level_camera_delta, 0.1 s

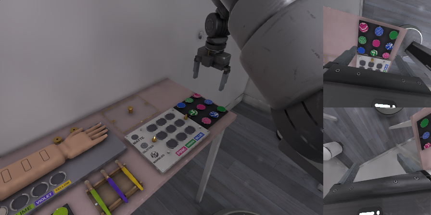R 472 292 784, 0 100 0, -89 0 -45, 110. L 189 377 635, 0 100 0, 70 0 -72, 110. Base. Camera 521, 1 63 78, 100 -2 0

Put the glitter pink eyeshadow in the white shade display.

R500500500 L500509487500501500460 B500500500
